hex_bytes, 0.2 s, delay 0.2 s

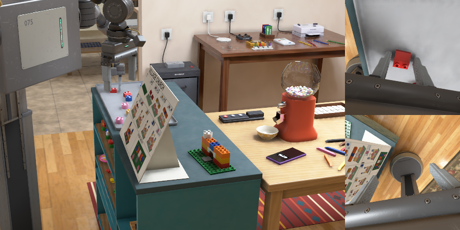R -144 441 1413, 0 100 0, -51 0 -86, 110. L -277 780 2385, 0 100 0, 99 0 10, 47. Base. Camera 803, 1 36 93, 100 -2 0

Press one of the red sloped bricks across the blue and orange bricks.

800800800800800800000800800800800800800EFC800800800
